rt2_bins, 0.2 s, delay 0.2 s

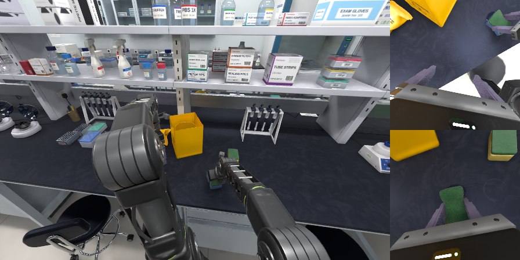R 417 412 22, 19 40 -90, 90 -44 0, 49. L 186 578 216, 0 0 -100, 0 -100 0, 110. Camera 24 73 715, 49 65 -58, 80 -60 0

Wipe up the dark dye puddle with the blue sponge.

0 142 124 129 128 128 128 144 128 128 128 128 128 128 0
